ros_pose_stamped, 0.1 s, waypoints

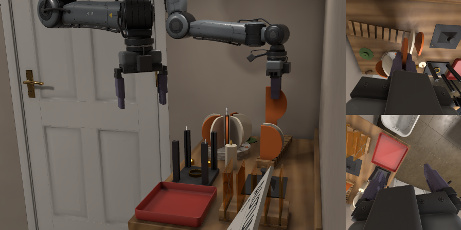R 160 -350 1120, 0 0 -100, -78 -62 0, 94. L 439 183 1044, 1 0 -100, -14 -99 0, 12. Base. Camera 542 -1247 1310, -31 92 -23, 95 31 -3
right_pose: {position: {x: 0.1601, y: -0.3504, z: 1.1196}, orientation: {x: 0.900, y: -0.435, z: 0.001, w: 0.001}}
right_gripper: {position: 0.0940}
left_pose: {position: {x: 0.4393, y: 0.1830, z: 1.0443}, orientation: {x: 0.998, y: -0.070, z: 0.005, w: 0.001}}
left_gripper: {position: 0.0116}
base: {forward: 0.0000, left: 0.0000, turn_left: 0.000}

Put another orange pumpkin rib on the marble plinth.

right_pose: {position: {x: 0.1599, y: -0.3501, z: 1.1195}, orientation: {x: 0.900, y: -0.435, z: 0.001, w: 0.001}}
left_pose: {position: {x: 0.3666, y: 0.2116, z: 1.0843}, orientation: {x: 0.998, y: -0.066, z: 0.002, w: -0.003}}
left_gripper: {position: 0.0000}
base: {forward: -0.0003, left: 0.0000, turn_left: 0.000}
